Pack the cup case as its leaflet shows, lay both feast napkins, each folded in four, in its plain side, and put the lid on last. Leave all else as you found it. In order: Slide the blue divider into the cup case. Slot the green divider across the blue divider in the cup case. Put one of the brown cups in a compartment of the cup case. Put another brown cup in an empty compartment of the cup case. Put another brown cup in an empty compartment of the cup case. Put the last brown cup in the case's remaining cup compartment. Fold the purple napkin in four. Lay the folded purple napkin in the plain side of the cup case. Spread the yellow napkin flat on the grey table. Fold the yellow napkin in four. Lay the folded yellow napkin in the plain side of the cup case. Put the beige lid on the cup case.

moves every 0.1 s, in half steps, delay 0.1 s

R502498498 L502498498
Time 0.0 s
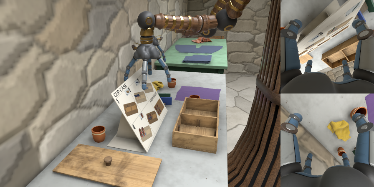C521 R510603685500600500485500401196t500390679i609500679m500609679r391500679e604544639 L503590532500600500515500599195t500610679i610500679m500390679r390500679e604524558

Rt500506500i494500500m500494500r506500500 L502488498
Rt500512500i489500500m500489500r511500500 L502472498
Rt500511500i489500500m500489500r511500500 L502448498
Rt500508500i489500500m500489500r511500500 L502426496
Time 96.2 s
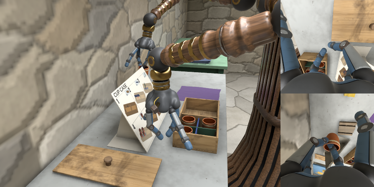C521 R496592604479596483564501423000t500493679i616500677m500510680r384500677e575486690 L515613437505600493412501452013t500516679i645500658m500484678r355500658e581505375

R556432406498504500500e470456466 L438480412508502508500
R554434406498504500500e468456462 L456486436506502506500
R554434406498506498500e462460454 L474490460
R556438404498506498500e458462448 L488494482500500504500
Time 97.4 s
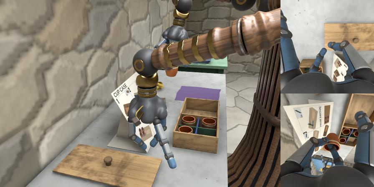C521 R532573537477596487552501415000t500493679i616500677m499510680r384500677e543468647 L502610419500600500411500454013t500516679i645500658m500484678r355500658e589503373

R556566410498506500500e446560380
R556568410498504500500
R556566408498504500500
R556566408500506500500 L502498502
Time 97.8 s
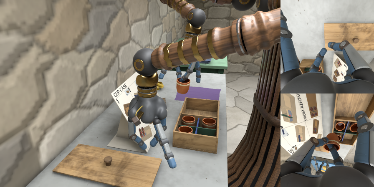C521 R544588516477596487548500412000t500493679i616500677m499510680r384500677e530481621 L502610419500600500411500454013t500516679i645500658m500484678r355500658e588503373

R556566410500506502500e485564370
R556566410498506502500e496566378
R556566410498506500500e504566382
R552562416498504500500
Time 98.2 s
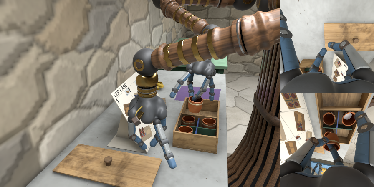C521 R556603496476596489544501410000t500493679i616500677m499510680r384500677e527496592 L502610419500600500411500454013t500516679i645500658m500484678r355500658e588503373

R546554424498504502500
R536538444
R522524466498502500500
R510510486
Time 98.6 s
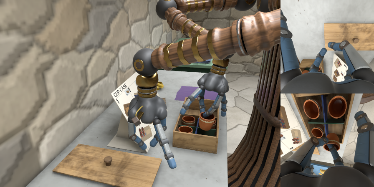C521 R564614480475596490541501409000t500493679i616500677m499510680r384500677e530509571 L502610418500600500411500454013t500516679i645500658m500484678r355500658e588503373

hold
hold
R502496502
hold
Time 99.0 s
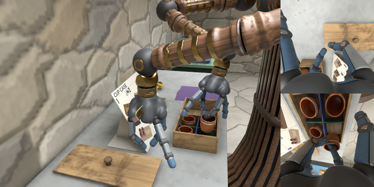C521 R565615479475596489541500409000t500493679i616500677m499510680r384500677e531510569 L502610419500600500411500454013t500516679i645500658m500484678r355500658e588503373

hold
R502498504
R502498506 L502496504
hold
hold
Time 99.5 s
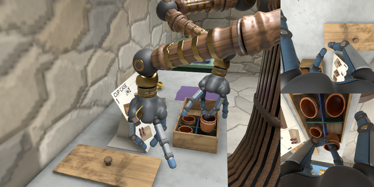C521 R565615480475596489541500409000t500493679i616500677m499510680r384500677e531510570 L502610419500600500411500454013t500516679i645500658m500484678r355500658e588503373

hold
R506512502
R510528502t499524484m502460469e506518488
R510544502e506522488
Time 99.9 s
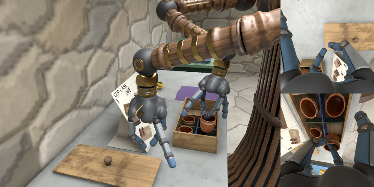C521 R565616480475596489541500409000t500493679i616500677m499510680r384500677e531511570 L502609419500600500411500454013t500516679i645500658m500484678r355500658e588503373

R506554500
R504556500
R502550502
R502538504
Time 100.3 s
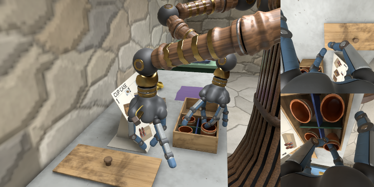C521 R566626479475596489541500409000t500493679i616500677m500509680r384500677e532518568 L502609419500600500411500454013t500516679i645500658m500484678r355500658e588503373

R504528504t499518488m501469477
R502514502t500506497m501489494e502502494
Rt500499500m500501500e502496492
Rt500499500m500501500
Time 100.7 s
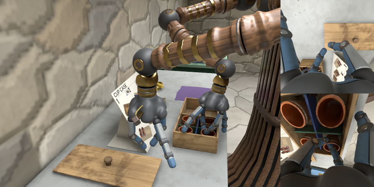C521 R566634480475596489541500409000t500492679i616500677m499510680r384500677e533522567 L502609419500600500411500454013t500516679i645500658m500484678r355500658e588503373

Rt500499499m500501499
Rt500498499m500502499
Rt500495499i506500497m500505499r494500497
Rt500493500i517500491m501506499r484500491
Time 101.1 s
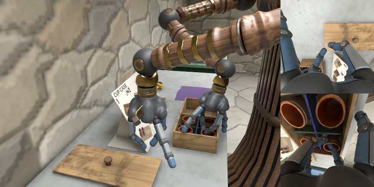C521 R566634480475596489541500409003t500490679i616500677m499512680r384500677e533522567 L502609419500600500411500454013t500516679i645500658m500484678r355500658e588503373

Rt500495500i517500490m501504499r480500488
Rt500498500i516500489m500501500r480500487
Ri514500489r485500489
Ri512500491
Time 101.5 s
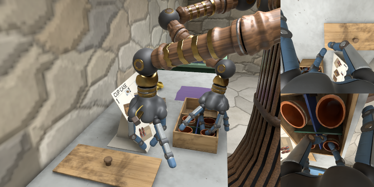C521 R566634480475596489541500409014t500484679i633500668m500517679r365500666e533522567 L502609419500600500411500454013t500516679i645500658m500484678r355500658e588503373

Rr494500496
Ri504500497
hold
R502496502i501500499
R502486500
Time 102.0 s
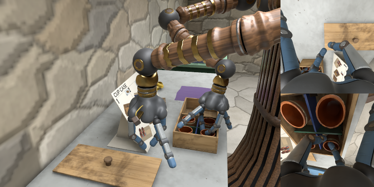C521 R566634480475596489541500409013t500484679i645500658m500516679r354500658e533522567 L502609419500600500411500454013t500516679i645500658m500484678r355500658e588503373

R502472502
R500448510502500498500
R498428522504498492500
R496424550508496484500e478442556
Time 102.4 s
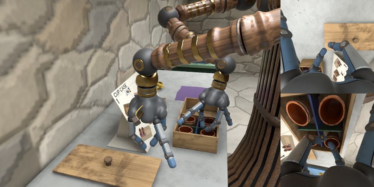C521 R566628480476596489541500409013t500484679i646500658m500516679r355500658e532518568 L502609419500600500411500454013t500516679i645500658m500484678r355500658e588503373

R492428572510496478500
R490436578512494474500
R492446572512494476500
R496462552510496482500
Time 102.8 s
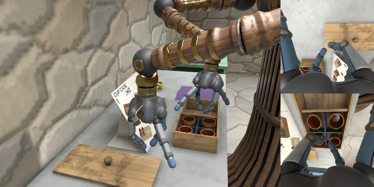C521 R565614492488599494543500410013t500484679i646500657m500516679r355500658e528507585 L502609419500600500411500454013t500516679i645500658m500484678r355500658e588503373

R500478530506498488500e498486526
R502490514
hold
hold
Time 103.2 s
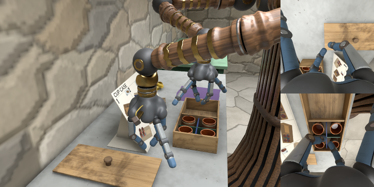C521 R564607502500600499546500411013t500484679i646500657m500516679r355500658e527503593 L502609419500600500411500454013t500516679i645500658m500484678r355500658e588503373

hold
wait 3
R502500502
hold
hold
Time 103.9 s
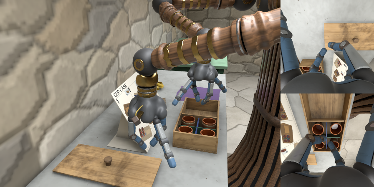C521 R564607502500600500546500411013t500484679i646500657m500516679r355500658e527503593 L502609419500600500411500454013t500516679i645500658m500484678r355500658e588503373

hold
Lt500505502i499500501m500495503r501500501
Lt500527508i491500507m500473508r509500507
Lt500560509i478500515m500440509r522500515
Lt500573501i472500517m500422500r528500517
Lt500557494i474500513m500440495r526500513
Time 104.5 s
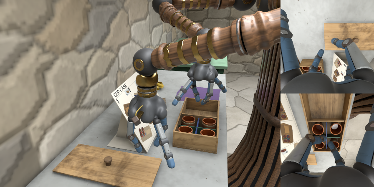C521 R564607502500600500546500411013t500484679i646500657m500516679r355500658e527503593 L502609419500600500411500454068t500545687i636500666m500458687r364500666e588503373

Lt500538490m500459490
Lt500520494
hold
hold
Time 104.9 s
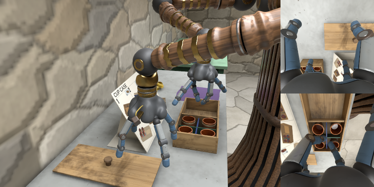C521 R564607502500600500546500411013t500484679i646500657m500516679r355500658e527503593 L502609419500600500411500454195t500608680i611500678m500394680r389500678e588503373

hold
Rt500495502i498500502m500505502r501500501 Lt500498500
Rt500473508i490500508m500527507r509500507
Rt500441509i477500516m500553509r522500515
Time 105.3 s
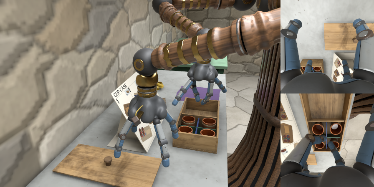C521 R564607502500600500546500411015t500483679i646500658m500517679r355500658e527503593 L502609419500600500411500454195t500611679i610500679m500390679r390500679e588503373

Rt500424501i469500518m500571503r531500518
Rt500439494i474500514m500564495r527500514
Rt500462490i484500507m500545490
Rt500483494
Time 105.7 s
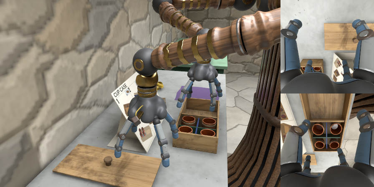C521 R564607502500600500546500411161t500405685i616500676m500586687r384500676e527503593 L502609419500600500411500454195t500610679i610500679m500390679r390500679e588503373

Rr502500501
hold
hold
Rt500502500 B497499498
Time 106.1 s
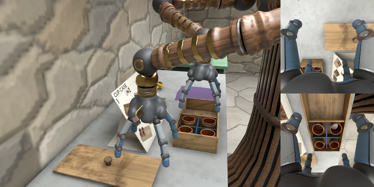C521 R564607502500600500546500411196t500389679i610500679m500609679r390500679e527503593 L502609419500600500411500454195t500610679i610500679m500390679r390500679e588503373

B487495493
B473490486
L510492504 B460486480
B450484475
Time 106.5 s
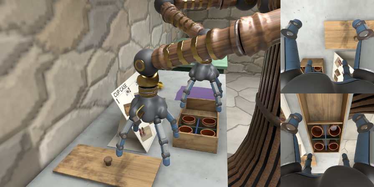C521 R568608504500600500544500410196t500390679i610500679m500609679r390500679e534503597 L504610423501600500410501456195t500610679i610500679m500390679r390500679e591503375

B445482473
B446482473
B451484475
B459487478
